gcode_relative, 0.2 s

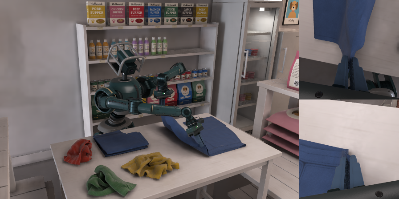R 737 -115 974, 57 -1 -82, -1 -100 1, 5. L 345 36 1069, 0 0 -100, -43 -90 0, 6. Base. Camera 1330 -1402 1723, -57 75 -33, 79 61 1

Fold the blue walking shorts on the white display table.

T1 G91 G1 X0.9 Y4.8 Z5.4 A0.3 B-0.6 C0.0 S0.0
T2 G91 G1 X7.4 Y15.5 Z13.6 A0.0 B0.0 C0.0 S0.0
